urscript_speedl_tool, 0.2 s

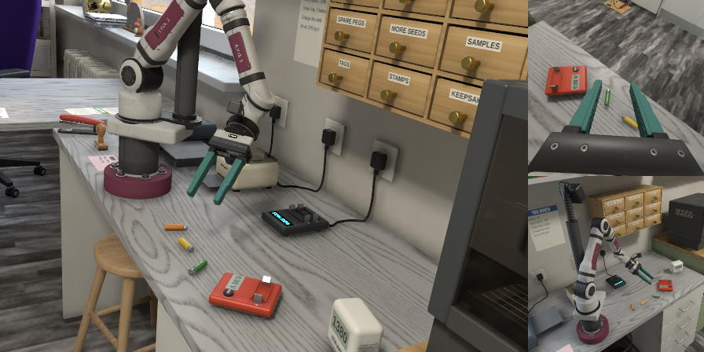R -69 373 924, -34 62 -71, -91 -2 42, 46. Camera 517, 4 33 94, 99 -11 0

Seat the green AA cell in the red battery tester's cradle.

speedl(in_tool([-0.119, -0.035, 0.164, 0.00, 0.21, 0.12]), a=5)
rq_move(108)
